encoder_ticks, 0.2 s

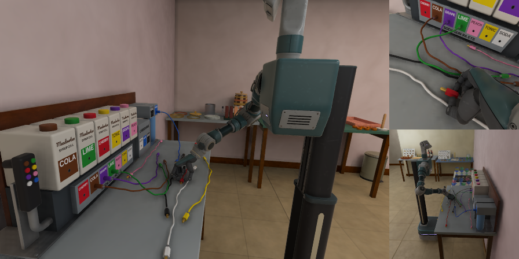R joints 3 60 -44 115 24 -34 63, 410 -163 818, -1 36 -93, 100 4 0, 7, tips 18 30 107, 19 60 108, 6 45 63, -10 42 56, -22 42 51. Torso joints 781. Base. Camera 265 730 1290, 10 -97 -23, -99 -11 3
2087,2734,1552,3357,2317,1662,2765,7,18,30,107,19,60,108,6,45,63,-10,42,56,-22,42,51,781,0,0,2048

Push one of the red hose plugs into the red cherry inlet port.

2083,2730,1553,3355,2310,1658,2767,16,17,23,108,17,68,108,6,44,67,-10,41,58,-22,41,52,781,0,0,2048
